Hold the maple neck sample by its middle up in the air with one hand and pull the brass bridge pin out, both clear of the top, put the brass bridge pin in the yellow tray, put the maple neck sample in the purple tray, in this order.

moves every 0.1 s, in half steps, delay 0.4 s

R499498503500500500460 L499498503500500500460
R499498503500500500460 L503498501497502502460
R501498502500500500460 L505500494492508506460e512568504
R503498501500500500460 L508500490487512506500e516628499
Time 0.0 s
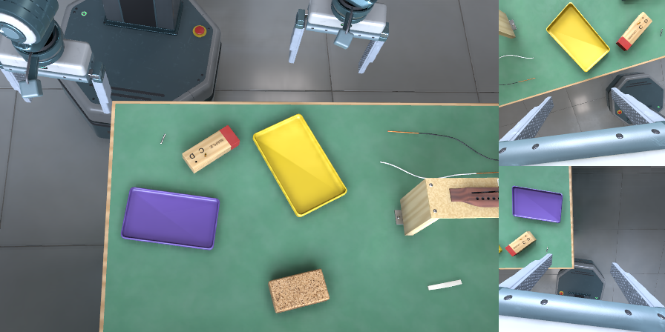C570 R436728358500600500401500512128e359670393 L556735388500600500401500512128e597669463

R504498499500500500460 L509502484486516507500e507682478
R509498499500500500467 L501510473477524513473e493702478
R514496495 L486520459467534520500e483674492
R518496495 L465534449460540523500e485622517
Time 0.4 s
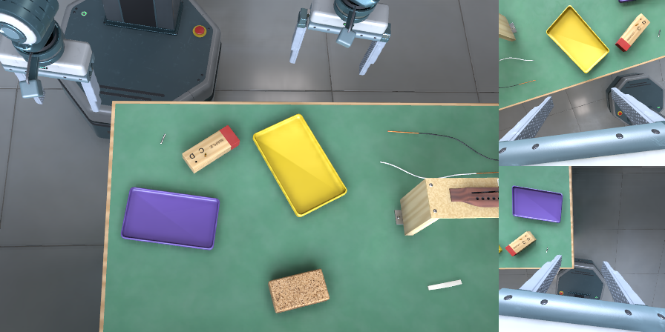C570 R436728358500600500401500512073e359670393 L557735387498600497401498515123e598674464

R521496495 L442540443455542523500e487584523
R523494494 L416546441455542523500e484582518
R522494493 L395550441456540525500e473596506
R520496491 L382554445460538523500e463606496
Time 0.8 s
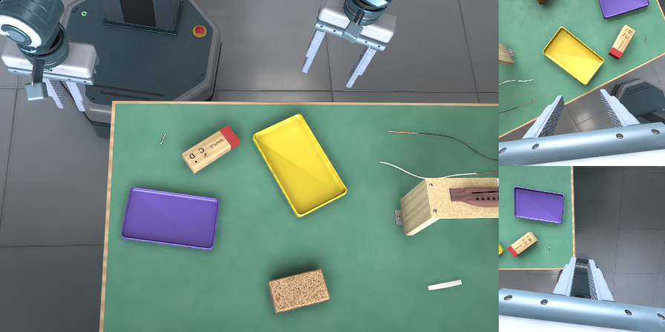C570 R438727357500600500401500512026e361669393 L556737381486598483405492531080e598707460

R517496493 L377556451461536521500
R515498494501500497500 L374556457463534520500
R515496497 L373556466467530520500
R512496497 L376554471469528519500
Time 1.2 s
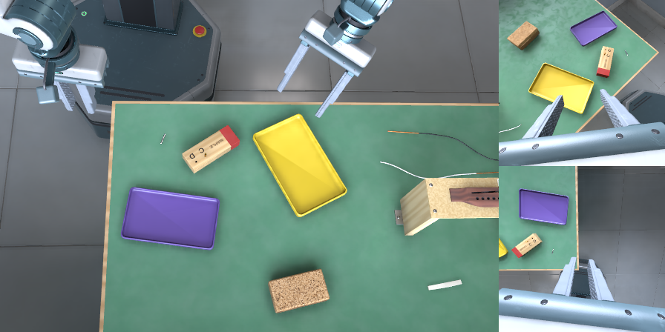C570 R443727356500600500401500512026e366669392 L541746370466587465418491556080e595723464

R511496498500500500500 L382552476472526516500
R507498500 L401546483480520514500
R506498501 L423536487487512509500
L452522494
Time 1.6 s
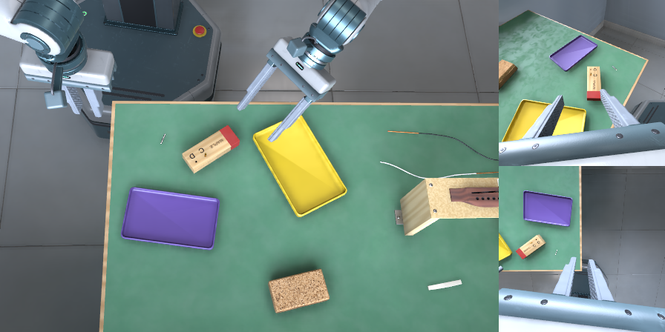C570 R446727354501600501401501512026e369669392 L520756363449574457432495573080e587741462

hold
hold
hold
hold
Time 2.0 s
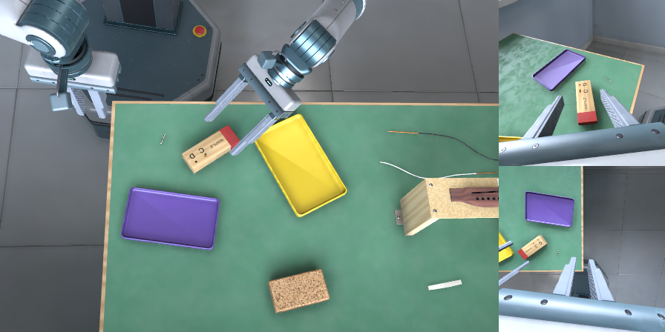C570 R447727354500600501401500512026e372669392 L504765359439565455441499581080e578754460

hold
hold
R496496505 L498496504
Le494506499
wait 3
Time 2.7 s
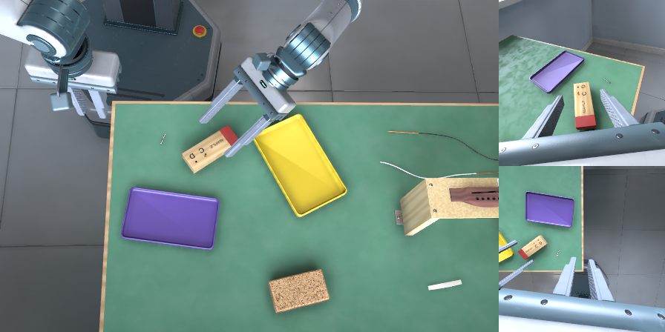C570 R447726354500600501401500512026e372669392 L502765359438564455441500581080e576756460

L491516497
L482532491
L475548488
L474554486
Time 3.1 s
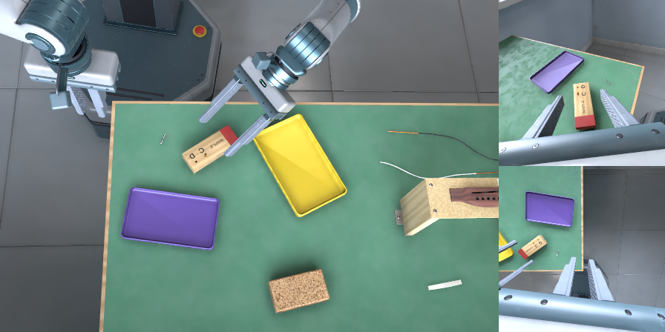C570 R447726354500600501401500512026e371669392 L502765359438564455441500581080e576757460

L479548487
L484538491
L491520497
hold
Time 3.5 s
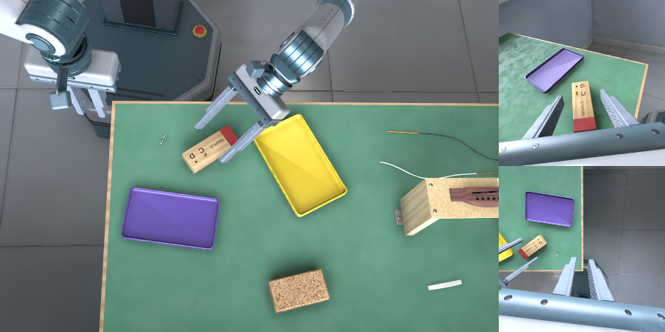C570 R447726354500600501401500512026e371669392 L499771357438564455441499581080e573759459

hold
hold
L499498503499500498460
L499498503499500498460
